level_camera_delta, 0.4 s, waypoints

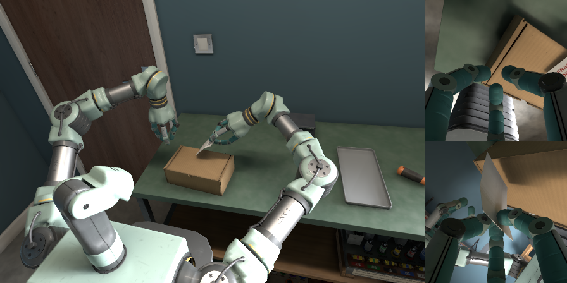R -46 590 786, -80 58 12, 10 33 -94, 0, tips 0 -6 146, 8 5 146, -6 4 147. L -223 596 813, 0 100 0, 78 0 62, 16, tips 0 16 146, 14 -8 146, -14 -8 146. Base. Camera 1580, -5 61 79, 100 9 0

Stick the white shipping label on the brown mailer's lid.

R451500478496481498500t500508496i490494494m511493493 L499500500500500500501t500500500i500500500m500500500 B500500500
